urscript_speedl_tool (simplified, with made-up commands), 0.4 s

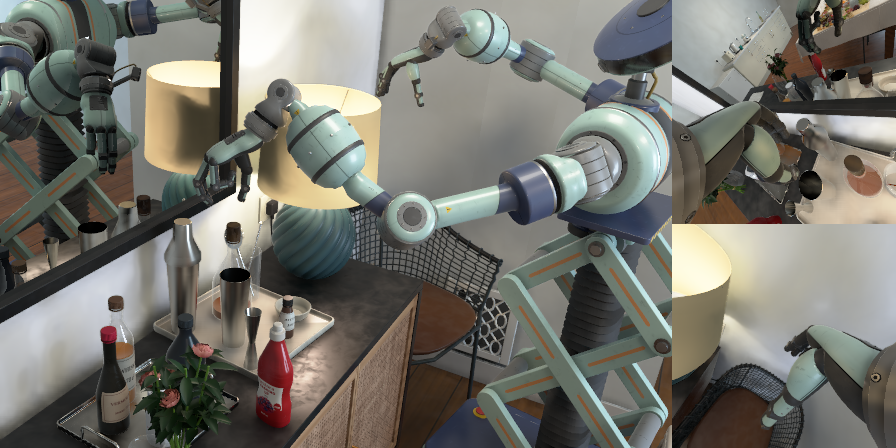R 197 466 1778, 0 100 0, -80 0 60, 96, tips 15 -12 123, 21 106 124, 4 106 125, -13 107 122. L -166 548 1269, 1 100 -4, 95 0 32, 47, tips 15 -16 125, 24 -78 125, 7 -78 125, -10 -40 66. Camera 862, 3 42 91, 100 -8 0

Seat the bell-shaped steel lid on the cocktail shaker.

right: speedl(in_tool([0.000, 0.000, 0.000, 0.00, 0.00, 0.00]), a=5)
right: rq_move(0)
right: set_thumb([0.000, 0.000, 0.000])
right: set_index([0.000, 0.000, 0.000])
right: set_middle([0.000, 0.000, 0.000])
right: set_ring([0.000, 0.000, 0.000])
left: speedl(in_tool([-0.002, 0.004, 0.000, 0.00, 0.00, 0.00]), a=5)
left: rq_move(131)
left: set_thumb([0.000, 0.000, 0.000])
left: set_index([0.000, 0.000, 0.000])
left: set_middle([0.000, 0.000, 0.000])
left: set_ring([0.000, 0.000, 0.000])
